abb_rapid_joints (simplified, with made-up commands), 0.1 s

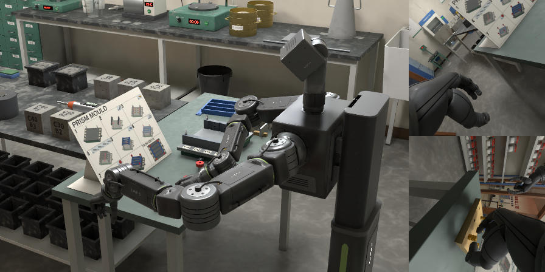R joints 78 12 -109 111 10 -68 33, 469 95 825, 71 -19 -67, 26 97 0, 11, tips 15 23 91, 15 56 92, 5 36 62, -8 34 55, -18 33 50. L joints 77 79 -81 98 84 -49 4, 533 407 897, 0 0 -100, -97 26 0, 34, tips 13 -16 104, 20 -62 105, 6 -63 106, -9 -34 55, -18 -33 50. Torso joints 653. Base. Camera -427 1540 1815, 44 -80 -41, -88 -48 -1
T_ROB_R: MoveAbsJ [77.6,11.8,-108.7,111.5,9.8,-68.5,32.8], v10, fine, tool0;
T_ROB_R: g_MoveTo 10.6;
T_ROB_R: Set_thumb [14.6,22.9,90.6];
T_ROB_R: Set_index [14.6,55.8,91.9];
T_ROB_R: Set_middle [5.4,36.4,61.9];
T_ROB_R: Set_ring [-8.1,33.6,55.0];
T_ROB_R: Set_little [-18.0,33.1,50.0];
T_ROB_L: MoveAbsJ [76.6,79.2,-81.3,97.6,84.3,-48.8,4.4], v10, fine, tool0;
T_ROB_L: g_MoveTo 34.1;
T_ROB_L: Set_thumb [12.7,-15.8,104.4];
T_ROB_L: Set_index [19.7,-62.3,105.1];
T_ROB_L: Set_middle [5.6,-62.8,105.6];
T_ROB_L: Set_ring [-8.6,-33.9,55.2];
T_ROB_L: Set_little [-18.2,-33.0,49.8];
Set_torso [653.2];
Set_base [0.0,0.0,0.0];

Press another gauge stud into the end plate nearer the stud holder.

T_ROB_R: MoveAbsJ [77.1,11.8,-109.0,111.0,9.2,-68.1,32.9], v30, fine, tool0;
T_ROB_R: g_MoveTo 3.5;
T_ROB_R: Set_thumb [14.6,27.8,90.6];
T_ROB_R: Set_index [15.1,50.6,91.9];
T_ROB_R: Set_middle [5.5,36.3,61.2];
T_ROB_R: Set_ring [-8.2,33.7,55.1];
T_ROB_R: Set_little [-17.9,33.1,50.0];
T_ROB_L: g_MoveTo 34.0;
T_ROB_L: Set_thumb [12.9,-16.0,104.4];
T_ROB_L: Set_middle [5.6,-62.7,105.5];
T_ROB_L: Set_ring [-8.6,-33.9,55.3];
T_ROB_L: Set_little [-18.0,-33.0,49.9];
